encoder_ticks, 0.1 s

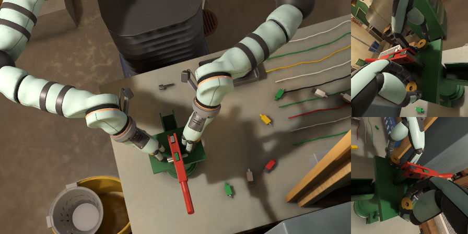R joints 84 56 -68 95 96 -66 39, 570 -105 220, -1 -1 -100, 77 64 -2, 19, tips 12 25 103, 21 56 105, 4 56 104. L joints 84 39 -62 88 90 -74 45, 569 6 219, 0 1 -100, -73 68 1, 18, tips 16 -25 104, 19 -54 104, 5 -57 105. Torso joints 245. Base. Camera 879 -21 1303, -33 0 -94, 26 96 -9
3002,2681,1277,3132,3143,1299,2490,19,12,25,103,21,56,105,4,56,104,2999,2492,1345,3050,3073,1201,2559,18,16,-25,104,19,-54,104,5,-57,105,245,0,0,2048

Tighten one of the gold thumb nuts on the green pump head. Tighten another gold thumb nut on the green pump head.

3067,2660,1197,3191,3000,1166,2990,5,15,41,98,19,47,102,5,47,102,2972,2452,1422,2912,3305,1170,2086,4,13,-42,98,18,-47,102,5,-48,102,245,0,0,2048
